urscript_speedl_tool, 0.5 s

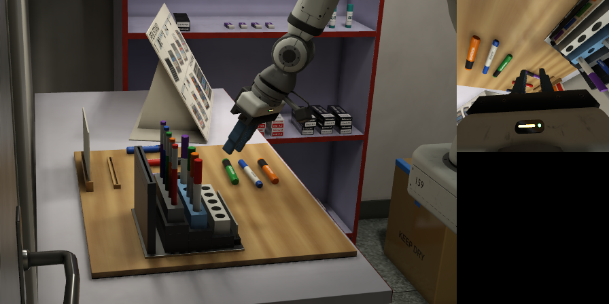R 34 509 1372, -45 89 11, -52 -15 -84, 27. Base. Camera 630, 2 36 93, 100 -4 0

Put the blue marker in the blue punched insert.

speedl(in_tool([-0.043, -0.137, 0.042, 0.23, 0.38, 0.56]), a=5)
rq_move(194)
set_base([0.000, 0.000, 0.000])
